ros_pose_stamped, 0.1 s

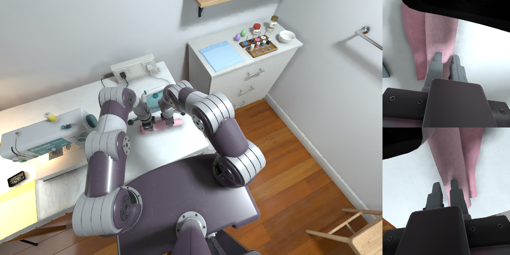R 485 -48 56, 1 -1 -100, 99 -15 1, 16. L 497 80 49, 0 0 -100, -99 15 0, 16. Base. Camera 2 -20 924, 43 -15 -89, -32 -95 0
right_pose: {position: {x: 0.4854, y: -0.0475, z: 0.0561}, orientation: {x: 0.757, y: 0.653, z: 0.002, w: 0.006}}
right_gripper: {position: 0.0162}
left_pose: {position: {x: 0.4972, y: 0.0804, z: 0.0487}, orientation: {x: 0.651, y: -0.759, z: 0.001, w: 0.003}}
left_gripper: {position: 0.0159}
base: {forward: 0.0000, left: 0.0000, turn_left: 0.000}

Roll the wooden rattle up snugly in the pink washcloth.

right_pose: {position: {x: 0.4859, y: -0.0483, z: 0.0472}, orientation: {x: 0.757, y: 0.653, z: 0.000, w: 0.004}}
left_pose: {position: {x: 0.4962, y: 0.0803, z: 0.0454}, orientation: {x: 0.650, y: -0.760, z: -0.003, w: 0.005}}
left_gripper: {position: 0.0158}
